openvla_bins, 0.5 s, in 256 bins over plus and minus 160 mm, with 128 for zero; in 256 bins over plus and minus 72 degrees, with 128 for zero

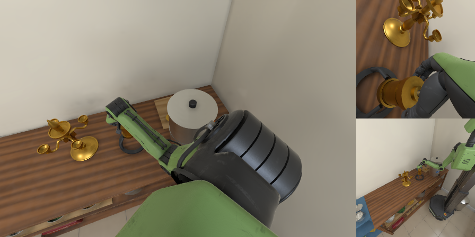R -282 27 758, 24 29 93, -96 -5 27, 67, tips 15 4 125, 24 87 126, 6 85 125, -10 40 66. Base. Camera 846, 0 -56 -83

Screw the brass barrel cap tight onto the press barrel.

129 126 129 98 155 206 128 129 136 128 128 123 128 128 123 127 128 128 124 128 128 128
